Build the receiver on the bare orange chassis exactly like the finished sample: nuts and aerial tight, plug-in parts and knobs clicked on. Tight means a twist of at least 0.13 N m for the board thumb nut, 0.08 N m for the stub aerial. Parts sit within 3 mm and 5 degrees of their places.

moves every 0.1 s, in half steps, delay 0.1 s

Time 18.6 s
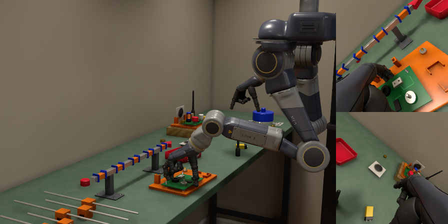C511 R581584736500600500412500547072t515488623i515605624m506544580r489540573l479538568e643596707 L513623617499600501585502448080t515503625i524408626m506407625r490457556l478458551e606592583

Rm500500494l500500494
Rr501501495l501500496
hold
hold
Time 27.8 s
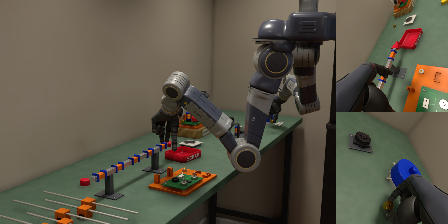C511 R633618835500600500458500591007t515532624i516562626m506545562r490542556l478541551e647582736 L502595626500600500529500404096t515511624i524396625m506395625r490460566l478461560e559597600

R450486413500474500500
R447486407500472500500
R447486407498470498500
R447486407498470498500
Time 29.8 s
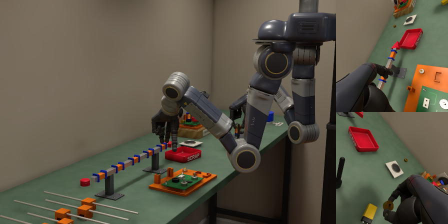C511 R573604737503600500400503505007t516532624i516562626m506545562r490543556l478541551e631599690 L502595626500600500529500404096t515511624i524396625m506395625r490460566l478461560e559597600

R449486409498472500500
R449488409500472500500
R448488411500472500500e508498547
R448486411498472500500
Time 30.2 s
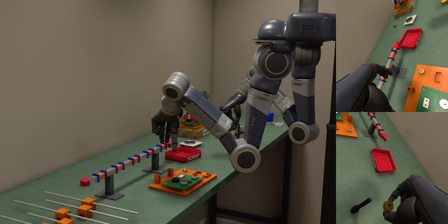C511 R561601717504600500401504483007t516532624i516562626m506545562r490543556l478541551e632599695 L502595626500600500529500404096t515511624i524396625m506395625r490460566l478461560e559597600

R450486413498472500500
R450486411498470500500
R447488409498472500500
R445490410498476500500
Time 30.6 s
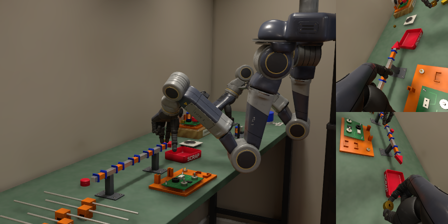C511 R550599697505600501408505462007t516532624i516562626m506545562r490543556l478541551e626595716 L502595626500600500529500404096t515511624i524396625m506395625r490460566l478461560e559597600

R448496411498482500500
R454518420
R461540435
R477552462498500502500t501515496
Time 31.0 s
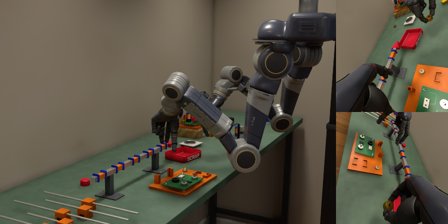C511 R538601679506600501412505452007t516532624i516562626m506545562r490543556l478541551e614592720 L501595626500600500529500404096t515511624i524396625m506395625r490460566l478461560e559597600

R493550487
R500530500e526510486
R502510502e510502498
Re502500502
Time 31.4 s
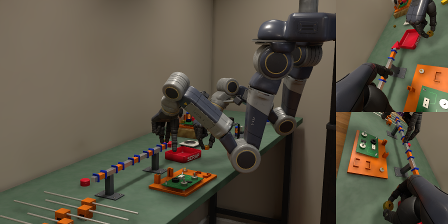C511 R536609675505600501412504452007t516531624i516562626m506545562r490543556l478541551e617594717 L502595626500600501529501404096t515511624i524396625m506395625r490460566l478461560e559597600

hold
hold
hold
R502498502
R503498503
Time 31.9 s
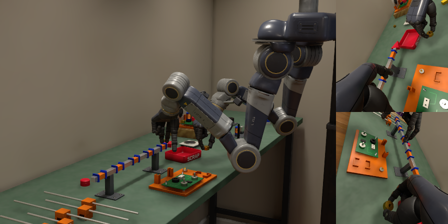C511 R536609676505600501412504452007t516531624i516562626m506545562r490543556l478541551e618594717 L502595626500600500529501404096t515511624i524396625m506395625r490460566l478461560e559597600

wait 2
R502500500
hold
B500503500
B500513500
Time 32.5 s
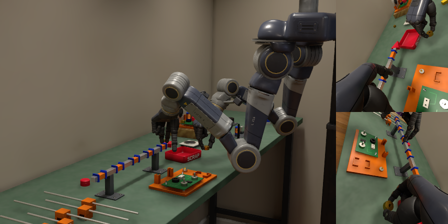C511 R536609676505600501412504452007t516531624i516562626m506545562r490543556l478541551e618594717 L502595626500600500529501404096t515511624i524396625m506395625r490460566l478461560e559597599

B500526500
R498498492500500500500 B500539499
B500548499
B500555499
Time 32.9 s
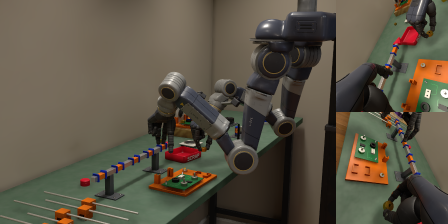C511 R531609665504600500412504452007t516531624i516562626m506545562r490543556l478541551e610594703 L496595615500600500529500404096t515511624i524396625m506395625r490460566l478461560e552597586

B499557499
B499555499
B500549499
B500541499
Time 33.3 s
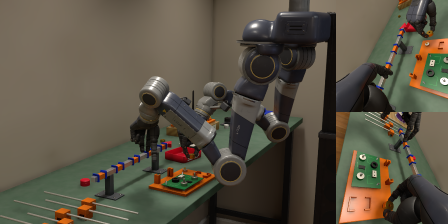C511 R519609643504600500412504452007t516531624i516562626m506545562r490543556l478541551e600594681 L484595593500600501528501404096t515511624i524396625m506395625r490460566l478461560e540597565

R503500505 B500531500
B500518500
hold
hold
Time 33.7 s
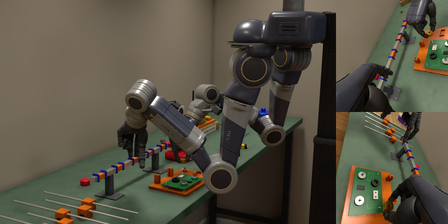C511 R513609632505600501412504452007t516531624i516562626m506545562r490543556l478541551e596594673 L478595582500600501528501404096t515511624i524396625m506395625r490460566l478461560e536597557

hold
hold
hold
hold
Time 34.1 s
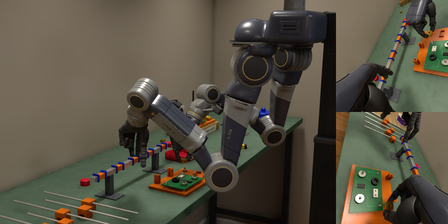C511 R514609634504600500412504452007t516531624i516562626m506545562r490543556l478541551e596594674 L479595584500600500528500404096t515511624i524396625m506395625r490460566l478461560e536597557

hold
hold
hold
R502512498
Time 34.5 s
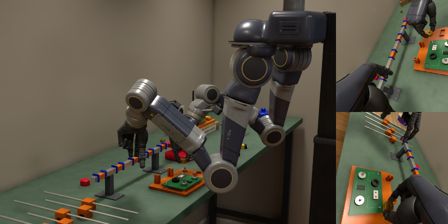C511 R514609633504600500412504452007t516531624i516562626m506545562r490543556l478541551e595594674 L479595583500600501528501404096t515511624i524396625m506395625r490460566l478461560e536597557

R499524494
R499526494
R499522496
R502512498
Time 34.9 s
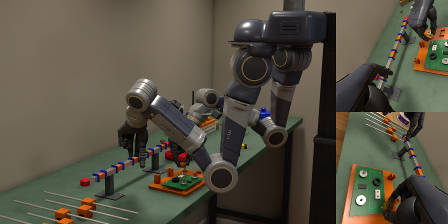C511 R513614632505600500412504452007t516531624i516562626m506545562r490543556l478541551e598596671 L479595583500600500528501404096t515511624i524396625m506395625r490460566l478461560e536597557

hold
hold
hold
R502500500
R504502501498500502500
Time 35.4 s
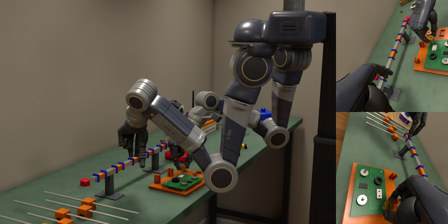C511 R513615632504600500412504452007t516531624i516562626m506545562r490543556l478541551e598596670 L479595583500600500528501404096t515511624i524396625m506395625r490460566l478461560e536597557

R504502501
R502504500
R500508500
R502510502
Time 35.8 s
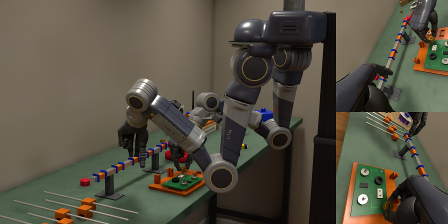C511 R513617632503600499412503452007t516531624i516562626m506545562r490543556l478541551e600596669 L479595583500600500528501404096t515511624i524396625m506395625r490460566l478461560e536597557

R502510502
R502510500
R504510499
hold
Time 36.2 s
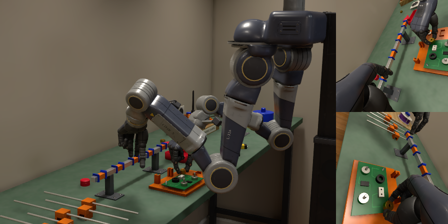C511 R513619632503600499412503452007t516532624i516563626m506545562r490543556l478541551e602597667 L479595583500600500528501404096t515511624i524396625m506395625r490460566l478461560e536597557

R502502500
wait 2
Rt500510497i501490497
Rt500502499i500498499
Rt500499500i500501500
Rt500498500i500502500
Rt500497500i500503500
Rt500494500i500505500m500500501r500500501l500500501
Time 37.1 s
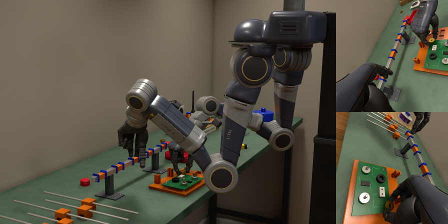C511 R513620632503600499412503452011t516529625i516565626m506545562r490543556l478541551e602597666 L479595583500600500528501404096t515511624i524396625m506395625r490460566l478461560e536597557

Rt500494500i500506500m500499506r500498503l500500503
Rm500500507l500499503
Rt499498500i499502500m500500506r500498506l501498505
Rm500500506r500499505l500499503
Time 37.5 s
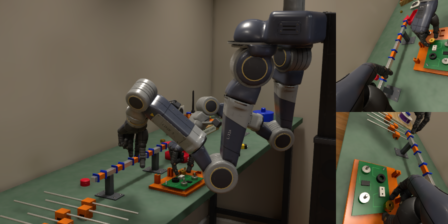C511 R513620632504600499412503452019t516523625i516571626m506544568r490541559l478541554e602597666 L479595583500600500528501404096t515511624i524396625m506395625r490460566l478461560e536597557

R502490500m500500502l500500503
R502462500m500500502r500500502l500500502
R501434504m500500502r500500502
R500412510r500500502
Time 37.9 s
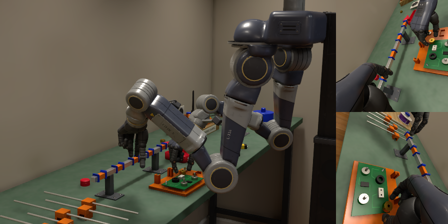C511 R513614632503600499412503452020t515523625i515571626m507544571r490540564l478540558e597595671 L479595583500600501528501404096t515511624i524396625m506395625r490460566l478461560e536597557

R499404523r500500502l500500501
R495416552m500500501
R491440578500504500500e477468552
R488470595500518500500
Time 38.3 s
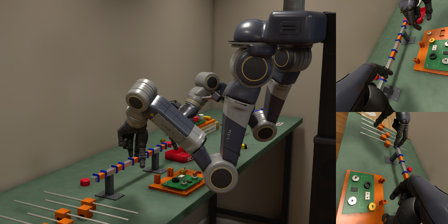C511 R512595641503600500412502453020t515523625i515571626m507544574r490540566l478540559e588589683 L478595583500600501528501404096t515511624i524396625m506395625r490460566l478461560e536597557

R488492601500530500500l501499501
R488502603502536500500
R488504601502538502500
R486504602502538502500
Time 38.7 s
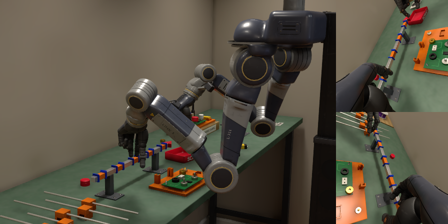C511 R509594663503600499403503474019t515523625i515571626m507544574r490540566l479539560e592588685 L479595584500600500528501404096t515511624i524396625m506395625r490460566l478461560e536597557

R486504602502538502500
R488504603502538502500
R488504601500536500500e504490520
R488504601500538500500e499486523
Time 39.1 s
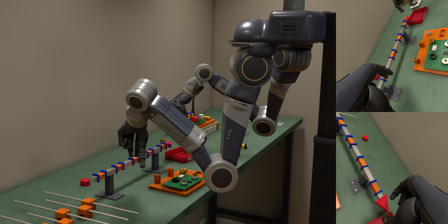C511 R506595686502600499400502503019t515523625i515571626m507544574r490540566l479539560e594587688 L479595584500600500528501404096t515511624i524396625m506395625r490460566l478461560e536597557

R486504602502538502500e497486521
R485504600502536502500
R488504601502536502500
R487502599502538502500
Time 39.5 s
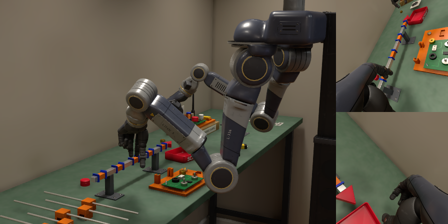C511 R502596709502600499405502531020t515523625i515571626m507544574r490540566l479539560e592584693 L479595584500600500528500404096t515511624i524396625m506395625r490460566l478461560e536597557

R487502599502538502500
R487504599502538502500
R485504600502538502500
R486502602502538502500
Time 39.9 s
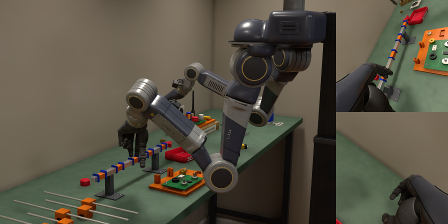C511 R499597731501600499418501557020t515523625i515571626m507544574r490540566l479539560e587578697 L479595584500600500528501404096t515511624i524396625m506395625r490460566l478461560e536597557

R487506599502534502500e474462528
R487518597502524502500
R487534591502514502500
R491560570
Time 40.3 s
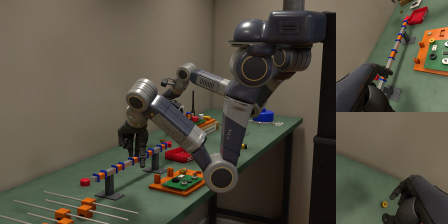C511 R496600754500600499432501574019t515523625i515571626m507544574r490540566l479539560e581570703 L479595584500600500528500404096t515511624i524396625m506395625r490460566l478461560e536597557

R493576544
R498572519
R500554502
R501528496
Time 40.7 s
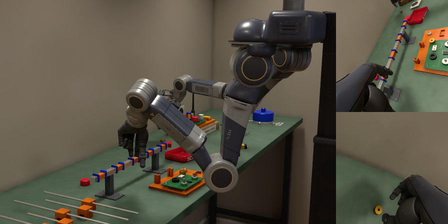C511 R495615763500600500433500575019t515523625i515571626m507544574r490540566l479539560e579571702 L479595584500600500528500404096t515511624i524396625m506395625r490460566l478461560e536597557

hold
hold
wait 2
R501498496
hold
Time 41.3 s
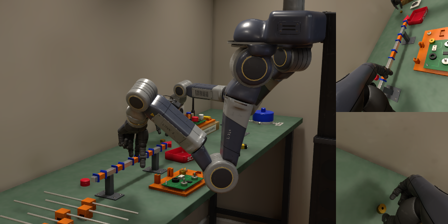C511 R495618762500600500433500574019t515523625i515571626m507544574r490540566l479539560e579571701 L479595584500600500528500404096t515511624i524396625m506395625r490460566l478461560e536597557

hold
R501516496t500499500i500501500
R499532496t500497500i500502500
R500536498
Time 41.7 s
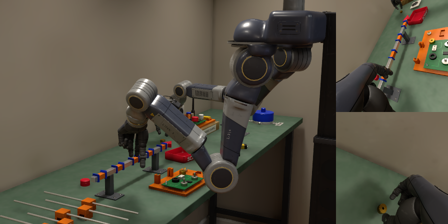C511 R495620762500600500433500574020t515523625i515571626m507544574r490540566l479539560e579572700 L479595584500600500528500404096t515511624i524396625m506395625r490460566l478461560e536597557

R502528498t500498500
R503516497i500501500
R502504498500500500500
hold
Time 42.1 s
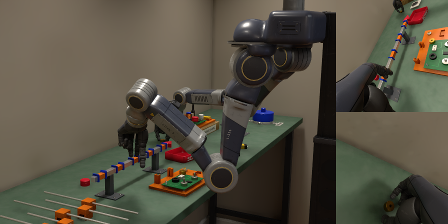C511 R495625762500600500433500574023t515520625i515573626m507544574r490540566l479539560e579572700 L479595584500600500528500404096t515511624i524396625m506395625r490460566l478461560e536597557

hold
Rt500505500i500495500
Rt500506500
Ri500494500
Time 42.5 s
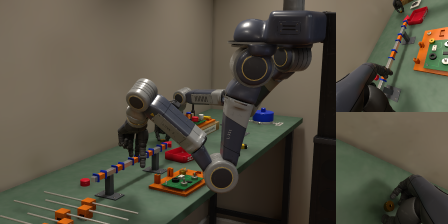C511 R494625762500600500433500574019t515524625i515571626m507544574r490540566l479539560e578572700 L479595584500600500528500404096t515511624i524396625m506395625r490460566l478461560e536597557

Rt500505500i500494500
Rt500505500i500494500
Rt500505500i500493500
Rt500505500i501493500
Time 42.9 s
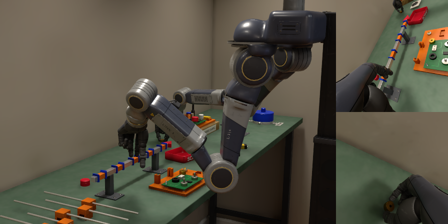C511 R494625762500600500433500574010t515529625i515565626m507544574r490540566l479539560e578572700 L479595584500600500528500404096t515511624i524396625m506395625r490460566l478461560e536597557

Rt500505500i501492500
Rt500505499i501493498
Rt501510497i502488496m500500497r500500497l500500498
Rt502515495i503484494l501500497
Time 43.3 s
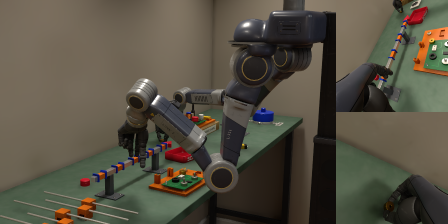C511 R494625762500600500433500574008t515530625i515562626m507544573r490540566l479539559e578572700 L479595584500600500528500404096t515511624i524396625m506395625r490460566l478461560e536597557

Ri502485495m500500497
Rt501517495i502484495m500500497r500500497l501501497
Rm500500497
Rm500500497r500500497l500500498
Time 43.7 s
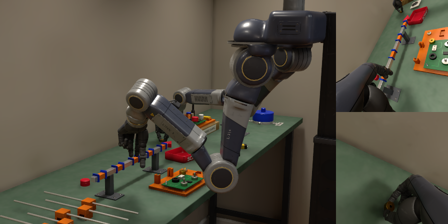C511 R494625762500600500433500574007t515531625i515562626m507544569r491540562l479540556e578572700 L479595584500600500528500404096t515511624i524396625m506395625r490460566l478461560e536597557

R502498500m500500497r500500497l500500498
R502488500
R502476500t502514496i503486496m500500497r499500497l500501498
R502466500t502509497i502490497m500500497l500501498
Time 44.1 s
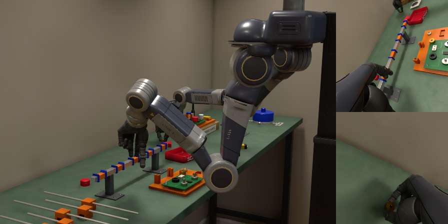C511 R495623762500600500433500574007t515531625i515562626m507544566r490540559l479540553e579572700 L479595584500600500528500404096t515511624i524396625m506395625r490460566l478461560e536597557

R502466498t501508498i501492498r499501498
R502478498r500502499l500501499
Rr500502500l500501500
R502498500m500500501
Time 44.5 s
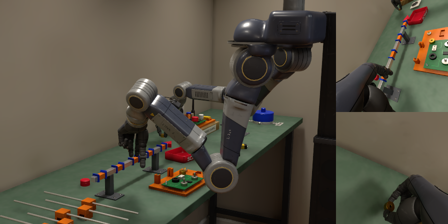C511 R495619762500600500433500574008t515531625i515562626m507544564r490542557l478541552e579572701 L479595584500600500528500404096t515511624i524396625m506395625r490460566l478461560e536597557

hold
R502492498 L499500494
R502466498 L488500474
R501438496e502484516 L475498450e477494468
R502414483e504484518 L464498428e469488443
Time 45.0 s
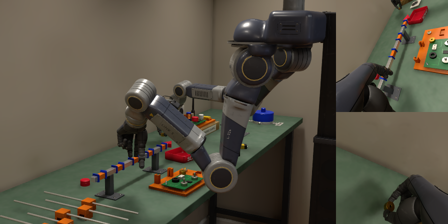C511 R495614762500600500433500574008t515531625i515562626m507544565r490542558l478541552e580570702 L477595580500600500528500404096t515511624i524396625m506395625r490460566l478461560e534596554

R502406463e505490511 L456500413e466484438
R504422434t501509498i501490497 L454498412e465478442
R504448409500498498500t502511497i502489497m500500499 L457498415e466476448
R506476396500492498500t502512497i502488496r500501499 L464498430e472480459
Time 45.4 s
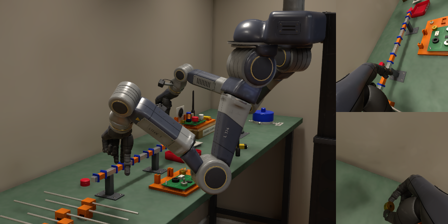C511 R495597751500600500433499574008t515531625i515562626m507544565r490542558l478541552e582572702 L467595562500600501528501404096t515511624i524396625m506395625r490460566l478461560e527592541

R506494390500486500500t501514496i502487496m500501498l500500499 L475498450e479484472
R506500388498484500500t501515495i502485495 L488498474498500500500
R506500388498484500500t501517495i502484495r500500499 L498498492
R506502388500482500500 L502500500
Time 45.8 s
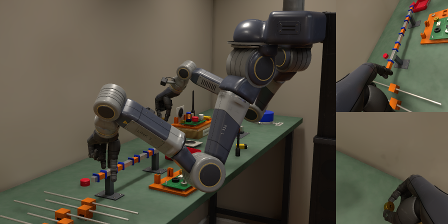C511 R496595727499600501426499567008t515531624i515562626m507545563r490543557l478541551e585579695 L462595553500600500528500404096t515511624i524396625m506395625r490460566l478461560e524590537

R506502388500482500500
R504500389500484500500
R504500389500484498500e497514478
R506500390500484498500t501511497i502488496e496510482
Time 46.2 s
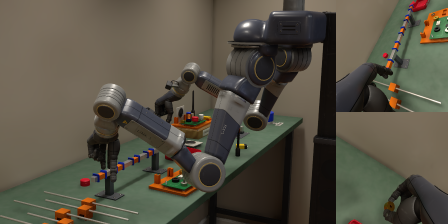C511 R496595703499600501418498557007t515531624i515562626m507545563r490543556l478541551e586585689 L462595553500600500528500404096t515511624i524396625m506395625r490460566l478461560e524590537

R507498392500484500500t501513497i502486496
R507498392500484500500t501511497i502488496
R506500390500484500500t501510497i501490497
R504500390500484500500t501509497i501491497
